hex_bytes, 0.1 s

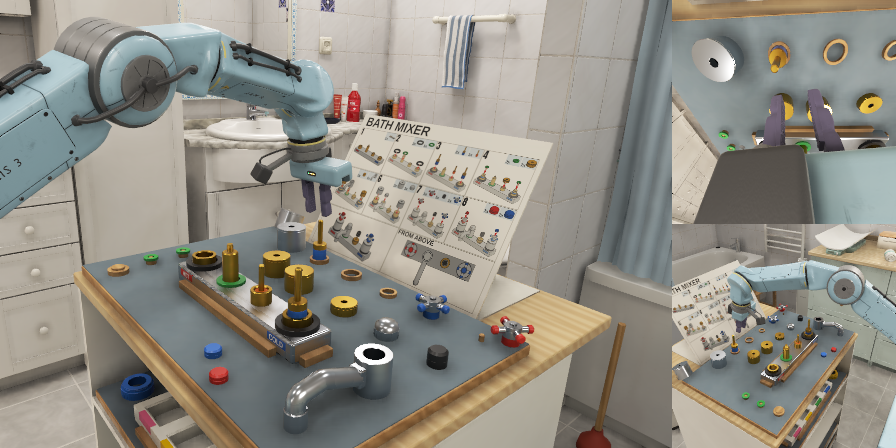R -30 246 875, 11 98 14, 77 0 -63, 24. Base. Camera 1179, 1 30 95, 100 -4 0

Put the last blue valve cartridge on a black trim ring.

8717D48227ED81D7F5A99800800800
